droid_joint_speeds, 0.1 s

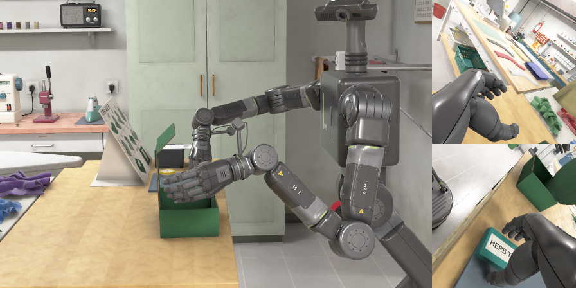R joints 66 67 -77 90 118 -64 -83, 435 -311 26, 10 3 -99, -3 100 3, 75, tips 15 1 125, 21 92 126, 4 92 126, -12 92 122, -27 94 107. L joints 9 17 6 128 -10 -64 103, 515 337 190, 92 -28 -27, -29 -96 0, 62, tips 15 -9 124, 21 -85 125, 4 -86 125, -13 -86 122, -27 -88 110. Torso joints 314. Base. Camera 468 1941 581, -3 -98 -19, -100 4 -1

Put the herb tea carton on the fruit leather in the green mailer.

[0.00, 0.00, 0.00, 0.00, 0.00, 0.00, 0.00, 0.29, 0.000, 0.010, 0.000, 0.000, -0.011, 0.000, 0.000, -0.010, 0.000, 0.000, -0.011, 0.000, 0.000, -0.010, 0.005, 0.00, 0.00, 0.00, 0.00, 0.00, 0.00, 0.00, 0.35, 0.000, 0.000, 0.000, 0.000, 0.000, 0.000, 0.000, 0.000, 0.000, 0.000, 0.000, 0.000, 0.000, 0.000, 0.000, 0.000, 0.000, 0.000, 0.00]
